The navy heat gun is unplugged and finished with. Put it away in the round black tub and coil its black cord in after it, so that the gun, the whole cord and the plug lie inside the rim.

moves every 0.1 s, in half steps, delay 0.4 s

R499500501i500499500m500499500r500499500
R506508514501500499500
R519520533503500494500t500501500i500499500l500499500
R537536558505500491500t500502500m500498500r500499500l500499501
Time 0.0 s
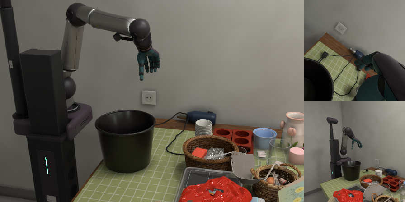C521 R492608620500600500525500597096t515488623i521606624m504606625r487607622l472604602e421550648

R551550581506500487500t500503501i500498501m500497500r500498500l500498501
R560562598508498485500r500498500l500498501
R566568606508498483500t500502501i500498501m500497500r500497500l500498501
R568570610509498481500t500502501i500498501l500498501
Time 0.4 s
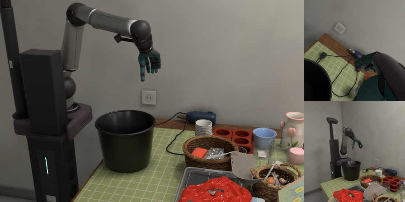C521 R494611624502600502525498597096t515489623i521604624m504605625r487605622l472603603e421550648

R568570610510500483500i500499500r500499500l500502499
R568570610510500483500t500505501i500499500m500499500r500498500l500499501
R569572611510500483500t500516503i500494502m500495501r500497500l500498501
R569572611509500481500t500503500i500498500m500499500r500497500
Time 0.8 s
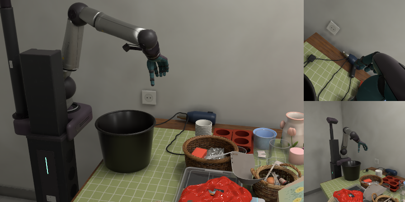C521 R504620638509599505524492597096t515491624i521602625m504602625r488603622l472601604e422550650

R569572611509500481500t500512501i500492501m500496500r500497500l500497502
R569572611509500481500t500495498i500499499l500501500
R569574609509500481500t500506501i500497501m500496500r500497500l500498501
R566576606510498483500t501516500i500492501m500493500
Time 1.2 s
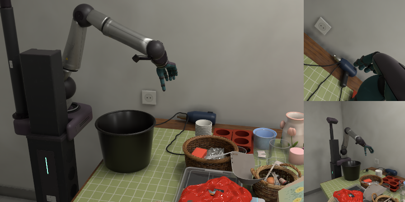C521 R517634659520597512522484596081t515502626i521598627m504598626r488599622l472599605e429552653

R564578602509498484500t500502500i500499500m500499500r500498500l501497501
R561578596508500485500t500507500i500496500m500498500
R557578589506500487500t499491499i500506499m500501500r500499500
R554576584505500488500t500499500i500502500m500498500l499503499
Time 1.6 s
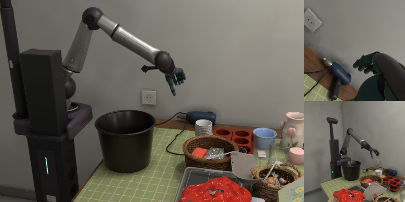C521 R528644675528595516520478595077t515503626i521595627m504595625r488597622l472597606e436556655

R552578580505500491500t500489499i500505499m500501500r500499500l499503499
R552578577504500493500t500497499i500501499m500499500
R550580575504500493500t500494499i500500499m500501500r500499500
R549580571t500496500i500502500
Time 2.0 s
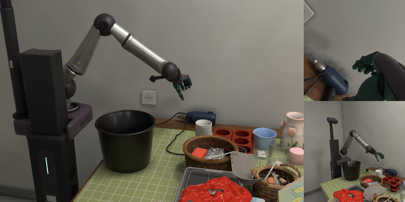C521 R538657692534592520518473594069t515508626i521593627m504593625r488595622l473593608e447563658

R547580570503500494500t500505500i500497500m500498500
R541570562503500494500t500498500i500501500m500500499e550568529
R534556552503500494500t500509500i500494500m500497500
R523536534t501520499i500489501m500495500
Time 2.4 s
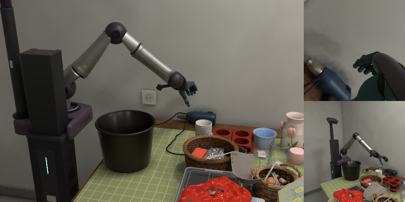C521 R548672706538590522517470594078t515501625i521595626m504593625r488594622l472596607e461576662

R511520518t501526498i500486500m500493500
R503506506t500490499i500504499m500503500
Rm500506500
hold
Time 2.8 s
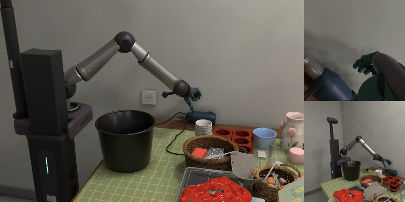C521 R554682715540589523516469594071t515505625i521592626m504591625r488594622l472596607e467584666

hold
hold
hold
R497496497
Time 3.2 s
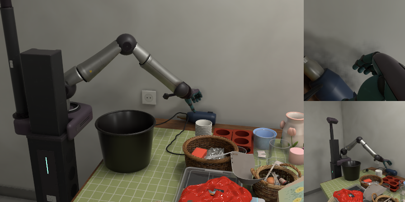C521 R555684716540589523516468593076t515502625i521593625m504593625r488594622l472596607e469587667

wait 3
R500518500
R504540504
R506558508
R508562510
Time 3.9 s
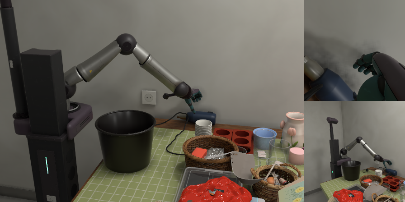C521 R555684716540589523516468593078t515500625i521593625m504593625r488594622l472596607e469587667

R506554508
R506546508
R505540510
R502538510
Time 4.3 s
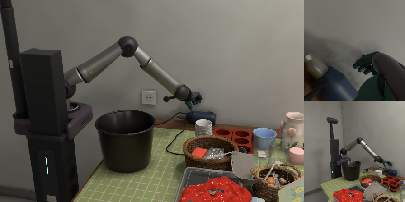C521 R556690717540589523516468594078t515500625i521593625m504593625r488594622l472596607e472592667

R503534511
R502530510
R502522507
hold
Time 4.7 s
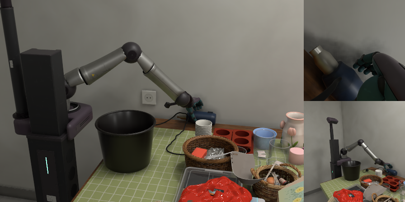C521 R557699719540589523516468594078t515500625i521593625m504593625r488594622l472596607e475599667

hold
hold
Rt500505500i500493500m500494500r500494500l500495502
Rt500511500i500487500m500488500r500488500l500489502
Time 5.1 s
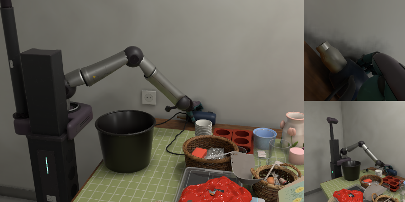C521 R558703720540589523516468594078t515500625i521593625m504593625r488594622l472596607e476602668

Rt500511500i500487500m500488500r500488500l500489502
Rt500511500i500497500m500488500r500488500l500487500
Rt500508500i500497500m500500499r500499500l500498500
Rt501525498i500489500m500497499r500498500
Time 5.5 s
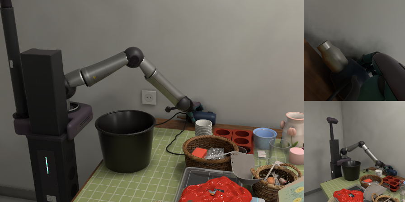C521 R558704721540589523516468593073t515502625i521590625m504590625r488591622l472593608e476602668

Rt502541493i499481498m500493498r500496499
Rt503543491i499478497m500490498
Rt503544490i499476497m500487498l500498500
hold
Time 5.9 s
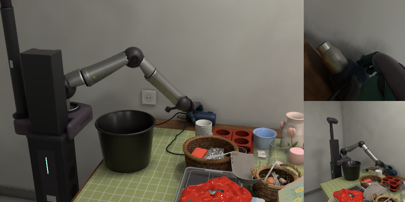C521 R558704721540589523516468594065t515505625i521585625m504585625r487584622l472581609e476602668

Rt502543490l500498500
Rr501494500
Rl500498500
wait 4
R497496500
hold
hold
R496468496t500536493i500480497m501489498r500495500
R493440493t500531495i500483498m501491499r500496500
R488414489t499527496i500485499m501492499
R485400487t498525497i500487499m500493499r500497500
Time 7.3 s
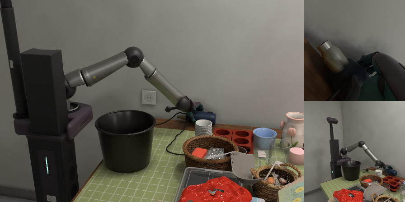C521 R558704721540589523516469594062t516507625i521585625m504585625r488585622l472581609e476602668

R484396485t497523497i500489499m500494499
R482394484501502501500t496521498e456428501
R476388478503502506500t496519498i500491500
R472378474503504508500
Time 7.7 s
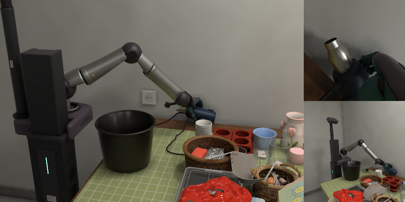C521 R557695720540589523516468593062t517507625i521584625m504585625r487585622l472580609e474597668

R464368468503504511500t496518499
R459364465504504514500i499492500
R456362463505506515500
R454362461504506517500
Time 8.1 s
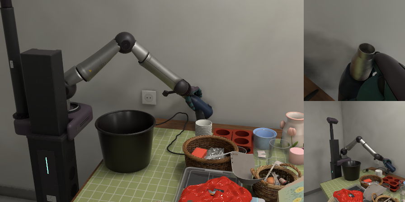C521 R554678717539589524517467593062t516507624i521583625m504585625r487584622l472580609e467585667

R447366454504506517500t497518498m500494499r501498500
R441374449504506517500
R429386438505506515500i500493499
R422398429504504514500
